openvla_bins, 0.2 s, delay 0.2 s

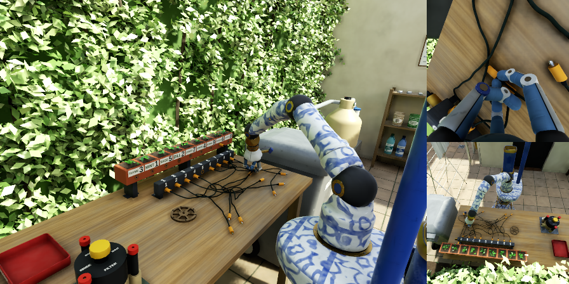R 212 145 1402, 12 78 62, -41 60 -68, 15, tips 0 29 102, 9 2 143, -8 2 143. Base. Camera 602, 4 -95 -32

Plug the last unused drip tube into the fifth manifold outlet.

124 130 113 118 124 133 0 128 128 128 128 128 128 128 128 128 128 128 128
